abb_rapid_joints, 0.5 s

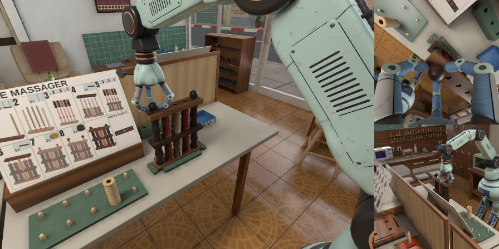R joints -9 27 72 -2 73 85, 552 82 1078, -1 0 -100, 24 -97 0, 36, tips 0 -26 133, 23 13 133, -23 13 133. Torso joints 268. Base. Camera 31 322 1360, 69 -50 -53, -59 -80 -2
MoveAbsJ [-8.7,27.0,72.4,-1.5,72.8,85.4], vmax, fine, tool0;
g_MoveTo 36.5;
Set_thumb [0.0,-26.3,132.5];
Set_index [22.8,13.0,132.6];
Set_middle [-22.7,12.9,132.8];
Set_torso [268.4];
Set_base [0.0,0.0,0.0];

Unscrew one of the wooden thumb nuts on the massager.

MoveAbsJ [-8.5,26.8,72.7,-1.2,72.7,148.6], vmax, fine, tool0;
g_MoveTo 25.8;
Set_thumb [0.0,-21.3,132.5];
Set_index [18.8,11.0,132.6];
Set_middle [-17.0,9.6,132.8];
Set_base [0.2,0.0,0.0];
